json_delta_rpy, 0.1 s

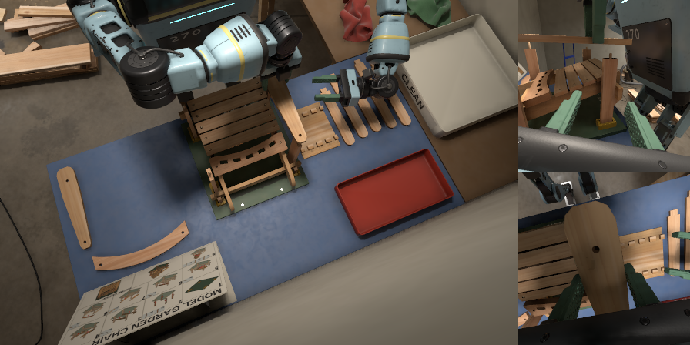R 327 137 256, 0 0 -100, -1 100 0, 55. L 352 276 173, -35 -94 -2, -92 34 -19, 60. Base. Camera 782 -126 1112, -25 13 -96, 38 93 3

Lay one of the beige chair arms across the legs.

{"right": {"position": {"x": -0.8, "y": 0.6, "z": -3.7}, "grip": 0.41}}
